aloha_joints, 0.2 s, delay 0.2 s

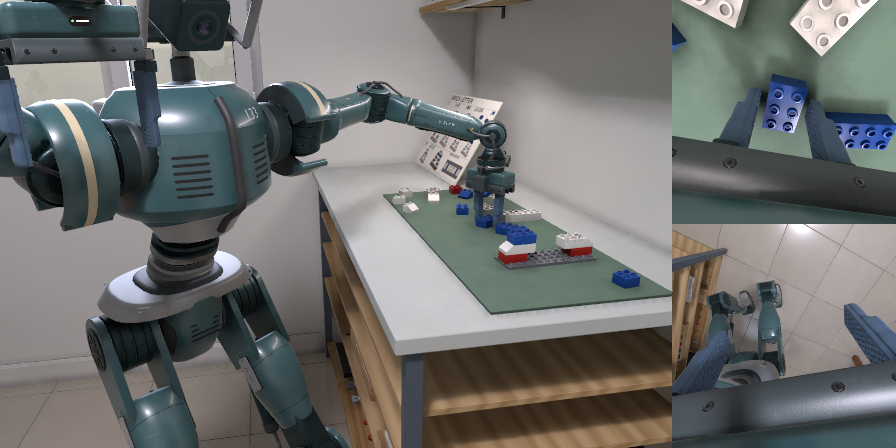R joints -7 129 42 110 -41 100 -138, 315 -273 1194, 0 0 -100, 0 -100 0, 110. L joints 74 107 -91 81 -82 75 53, 227 679 865, 0 -1 -100, 99 -16 0, 45. Torso joints 355. Base. Camera 827 -465 1266, -67 68 -31, 72 69 -4
[1.292, 1.875, -1.590, 1.420, -1.435, 1.309, 0.930, 0.41, -0.117, 2.260, 0.725, 1.924, -0.723, 1.747, -2.403, 1.00, 0.355, 0.000, 0.000, 0.000]

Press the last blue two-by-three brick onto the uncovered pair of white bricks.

[1.289, 1.873, -1.595, 1.418, -1.433, 1.301, 0.929, 0.41, -0.117, 2.260, 0.725, 1.924, -0.723, 1.747, -2.403, 1.00, 0.355, 0.000, 0.000, 0.000]
